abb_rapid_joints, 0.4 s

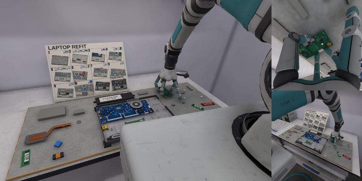R joints 15 66 71 0 43 -110, 684 -171 32, 0 0 -100, -8 100 0, 58, tips 0 -37 147, 102 -33 138, 21 30 146, -21 31 146, -103 -33 138. Torso joints 778. Base. Camera -2 248 501, 81 -27 -52, -29 -96 5
MoveAbsJ [15.3,66.2,70.5,-0.3,43.0,-109.7], vmax, fine, tool0;
g_MoveTo 57.7;
Set_thumb [0.0,-37.1,146.6];
Set_index [102.4,-33.1,138.0];
Set_middle [20.5,29.9,146.3];
Set_ring [-21.1,30.5,146.4];
Set_little [-102.7,-33.5,137.9];
Set_torso [778.3];
Set_base [0.0,0.0,0.0];

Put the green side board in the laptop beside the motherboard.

MoveAbsJ [15.3,65.0,71.4,-0.4,43.3,-109.5], vmax, fine, tool0;
g_MoveTo 43.2;
Set_thumb [0.0,-29.6,144.6];
Set_index [97.9,-31.6,140.7];
Set_middle [18.0,24.9,145.3];
Set_ring [-18.1,25.0,145.4];
Set_little [-98.1,-32.3,140.1];
Set_base [0.0,-0.2,0.0];
